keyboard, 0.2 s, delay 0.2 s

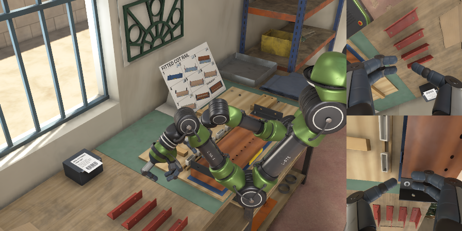R 91 932 1162, 0 100 0, 90 0 -44, 26, tips 0 -22 129, 12 21 131, -12 21 131. L -55 839 915, -8 100 -1, -95 -7 -31, 26, tips 0 22 129, 12 -21 130, -12 -21 130. Base. Camera 1033, -1 54 84, 100 2 0

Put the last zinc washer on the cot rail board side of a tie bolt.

R> d17 f3 w48 e4
